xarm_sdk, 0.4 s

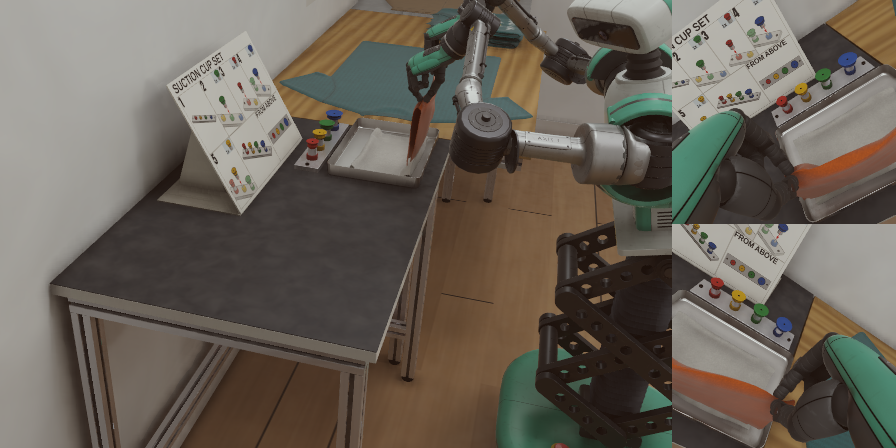R 518 -262 204, -1 13 -99, 100 -1 -1, 0, tips 14 40 123, 17 54 124, 6 45 63, -10 43 56, -22 42 51. L 517 -61 203, -1 -14 -99, -100 2 1, 0, tips 16 -39 122, 17 -54 123, 6 -45 63, -11 -43 56, -22 -42 51. Base. Camera 315 1503 772, 21 -84 -50, -96 -26 4
right.set_servo_cartesian([518.5, -261.8, 203.6, -179.6, -7.4, 89.5])
right.set_gripper_position(0)
right.move_thumb(14.2, 39.8, 122.9)
right.move_index(16.5, 53.6, 124.2)
right.move_middle(6.5, 44.6, 62.6)
right.move_ring(-9.9, 42.7, 56.1)
right.move_little(-21.9, 41.9, 51.2)
left.set_servo_cartesian([517.2, -60.6, 203.2, 179.6, -8.1, -90.8])
left.set_gripper_position(0)
left.move_thumb(15.5, -39.3, 122.1)
left.move_index(16.6, -54.3, 123.2)
left.move_middle(6.4, -44.9, 62.6)
left.move_ring(-10.6, -42.8, 56.1)
left.move_little(-22.4, -42.0, 50.5)
base.move(0.0, 0.0, 0.0)

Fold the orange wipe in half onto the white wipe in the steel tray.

right.set_servo_cartesian([518.4, -262.0, 203.7, -179.6, -7.4, 89.5])
right.set_gripper_position(4)
right.move_thumb(15.9, 47.0, 120.5)
right.move_index(17.6, 47.3, 121.7)
right.move_middle(6.4, 44.7, 62.7)
right.move_ring(-9.9, 43.0, 55.9)
right.move_little(-21.6, 41.9, 51.2)
left.move_thumb(16.0, -44.0, 120.6)
left.move_index(17.0, -49.5, 121.3)
left.move_middle(6.3, -44.8, 62.7)
left.move_ring(-10.8, -42.9, 56.0)
left.move_little(-22.1, -42.0, 50.4)
